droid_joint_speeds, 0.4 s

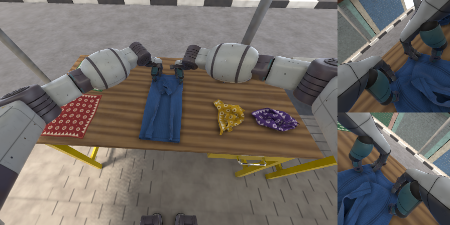R joints 99 33 -93 87 46 -54 58, 851 -69 823, -1 0 -100, 98 18 -1, 34, tips 21 31 153, 30 85 154, 6 85 154. L joints 87 32 -72 81 48 -55 30, 875 76 823, 0 0 -100, -93 37 0, 34, tips 21 -31 153, 30 -85 154, 6 -86 154. Torso joints 460. Base. Head 0 56. Camera 196 0 1407, 56 0 -83, 0 -100 0

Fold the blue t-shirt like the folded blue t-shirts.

[-0.01, 0.03, 0.00, 0.06, -0.03, -0.02, 0.03, 1.00, 0.008, 0.065, -0.018, -0.002, -0.045, -0.013, 0.000, -0.023, -0.006, -0.02, 0.03, 0.00, 0.06, -0.02, -0.01, 0.03, 1.00, 0.005, -0.067, -0.021, -0.003, 0.045, -0.013, 0.000, 0.023, -0.008, 0.000, 0.000, 0.000, 0.000, 0.00, 0.00]
